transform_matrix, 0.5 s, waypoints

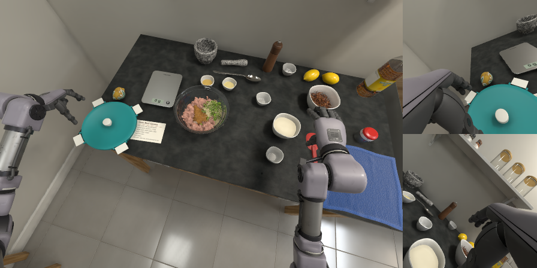R 530 -339 215, 53 -15 -84, 85 5 53, 96, tips 15 -12 123, 26 105 124, 5 106 125, -16 106 122, -40 102 103. L 527 543 167, 4 -17 -98, -98 -20 0, 94, tips 15 8 124, 25 -101 126, 5 -101 125, -11 -40 66, -27 -38 59. Base. Head 7 66. Camera 219 7 758, 40 5 -91, 12 -99 0
right matrix: 0.038 0.849 0.528 0.530 0.987 0.051 -0.152 -0.339 -0.155 0.527 -0.836 0.215; gripper: 0.096; thumb: 0.015 -0.012 0.123; index: 0.026 0.105 0.124; middle: 0.005 0.106 0.125; ring: -0.016 0.106 0.122; little: -0.040 0.102 0.103
left matrix: 0.197 -0.980 0.037 0.527 -0.965 -0.201 -0.169 0.543 0.173 -0.002 -0.985 0.167; gripper: 0.094; thumb: 0.015 0.008 0.124; index: 0.025 -0.101 0.126; middle: 0.005 -0.101 0.125; ring: -0.011 -0.040 0.066; little: -0.027 -0.038 0.059
base: 0.000 0.000 0.000
head: 0.121 1.151

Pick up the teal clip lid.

right matrix: 0.038 0.849 0.528 0.530 0.987 0.051 -0.152 -0.339 -0.156 0.527 -0.836 0.215
left matrix: 0.197 -0.980 0.037 0.539 -0.965 -0.201 -0.169 0.513 0.173 -0.002 -0.985 0.119; gripper: 0.067; thumb: 0.015 -0.007 0.124; index: 0.024 -0.087 0.125; middle: 0.005 -0.089 0.125; ring: -0.012 -0.040 0.066
